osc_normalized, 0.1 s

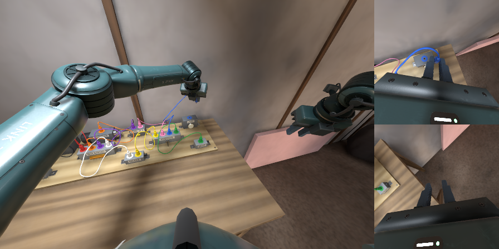R 444 -383 215, 42 -10 -90, -26 -97 -1, 26. L 694 -47 219, 61 -17 -77, -27 -96 0, 13. Base. Head 0 38. Camera 115 0 506, 79 0 -62, 0 -100 0

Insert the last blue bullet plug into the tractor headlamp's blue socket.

[0.000, 0.000, 0.000, 0.000, 0.000, 0.000, 0.52, 0.048, 0.034, -0.129, 0.003, -0.003, -0.002, 1.00, 0.000, 0.000, 0.000, 0.000, 0.000]
